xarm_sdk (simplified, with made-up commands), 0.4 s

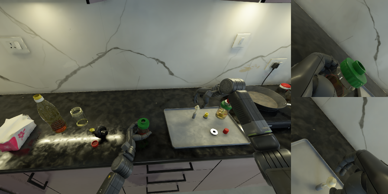R 583 -347 132, 2 1 -100, 94 34 3, 35, tips 15 21 125, 24 71 126, 7 70 126, -10 40 66, -21 39 60. L 481 -19 63, 57 -81 -13, -82 -58 1, 71, tips 15 -4 124, 21 -90 126, 4 -90 125, -13 -90 122, -27 -90 109. Base. Head -3 40. Camera 77 -6 625, 76 -4 -64, -5 -100 0
right.set_servo_cartesian([583.5, -347.0, 132.2, 178.5, 0.0, 110.0])
right.set_gripper_position(306)
right.move_thumb(15.2, 21.1, 124.8)
right.move_index(24.0, 70.9, 125.6)
right.move_middle(6.7, 70.4, 125.8)
right.move_ring(-9.8, 40.4, 66.1)
right.move_little(-21.5, 38.7, 59.5)
left.set_servo_cartesian([481.5, -19.3, 62.6, 176.4, -82.7, -51.3])
left.set_gripper_position(627)
left.move_thumb(15.1, -3.9, 124.1)
left.move_index(21.3, -89.6, 125.6)
left.move_middle(3.8, -89.9, 125.4)
left.move_ring(-12.6, -90.4, 121.9)
left.move_little(-27.4, -89.9, 109.0)
base.move(0.0, 0.0, 0.0)
head.move(-3.0, 39.9)

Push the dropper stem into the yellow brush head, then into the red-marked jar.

right.set_servo_cartesian([584.5, -346.7, 113.7, 179.9, 0.2, 109.8])
right.set_gripper_position(255)
right.move_thumb(15.3, 24.8, 124.7)
right.move_index(24.0, 68.9, 125.6)
right.move_middle(6.6, 69.7, 125.1)
right.move_ring(-9.8, 39.4, 66.0)
right.move_little(-21.3, 38.6, 59.5)
left.set_servo_cartesian([481.1, -19.6, 62.8, 176.5, -82.7, -51.4])
left.move_thumb(15.2, -4.0, 124.1)
left.move_index(21.2, -90.2, 125.6)
left.move_middle(3.8, -90.3, 125.3)
left.move_ring(-12.6, -90.8, 121.9)
left.move_little(-27.9, -91.3, 108.8)
head.move(-2.9, 39.8)
